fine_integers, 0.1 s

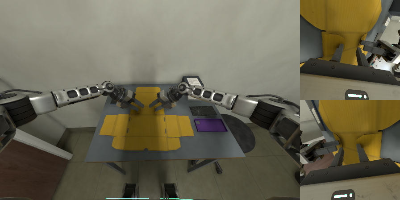R 486 -24 840, 1 71 -71, -1 -71 -71, 40. L 486 63 840, -1 -71 -70, -1 -70 71, 40. Base. Head 0 48. Camera 118 0 1313, 67 0 -74, 0 -100 0
48556,-2392,84001,-23588,143,-25,4000,48619,6302,83974,23529,-212,-52,3997,0,0,0,-13,8366

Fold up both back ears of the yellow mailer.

48603,-2341,83921,-23584,150,-32,4000,48638,6314,83893,23534,-208,-67,4000,-15,4,1,-15,8364
